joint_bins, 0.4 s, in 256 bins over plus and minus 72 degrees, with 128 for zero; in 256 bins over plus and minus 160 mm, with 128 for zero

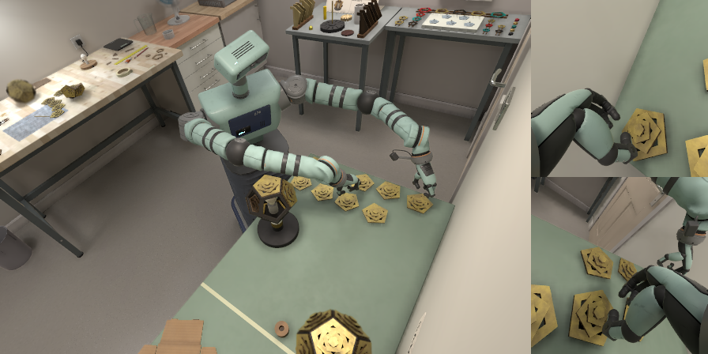R joints 116 8 -97 43 -57 56 125, 576 192 60, 0 0 -100, 10 99 0, 13, tips 14 22 91, 14 57 92, 5 37 62. L joints 73 65 -41 64 91 -73 31, 702 406 59, -1 0 -100, -100 4 1, 13, tips 14 -21 91, 14 -58 91, 5 -37 62. Torso joints 149. Base. Camera 1139 -231 927, -67 16 -73, 39 91 -16

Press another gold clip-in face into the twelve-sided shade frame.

127 128 128 128 128 127 128 40 128 128 128 128 128 128 128 128 128 128 127 128 127 127 129 128 41 128 128 128 128 128 128 128 128 128 128 128 128 128
